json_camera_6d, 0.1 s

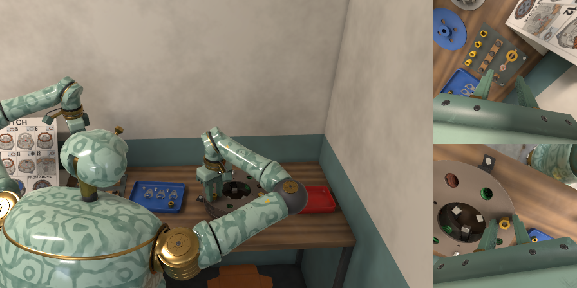R -7 166 1343, -2 84 55, -78 34 -53, 30. L -473 5 1419, -2 83 55, -45 -50 74, 44. Base. Camera 991, 2 -84 -55
{"right": {"position": [-0.007, 0.166, 1.343], "rotation": [0.629, 0.436, -0.644, -0.777, 0.335, -0.532], "gripper": 0.030}, "left": {"position": [-0.473, 0.005, 1.419], "rotation": [-0.891, 0.240, -0.385, -0.453, -0.499, 0.738], "gripper": 0.044}, "base": [0.000, 0.000, 0.000]}

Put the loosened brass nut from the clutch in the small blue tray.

{"right": {"position": [-0.006, 0.166, 1.343], "rotation": [0.713, 0.395, -0.579, -0.701, 0.382, -0.602], "gripper": 0.000}, "left": {"position": [-0.473, 0.005, 1.419], "rotation": [-0.891, 0.239, -0.386, -0.454, -0.500, 0.738], "gripper": 0.044}, "base": [0.000, 0.000, 0.000]}
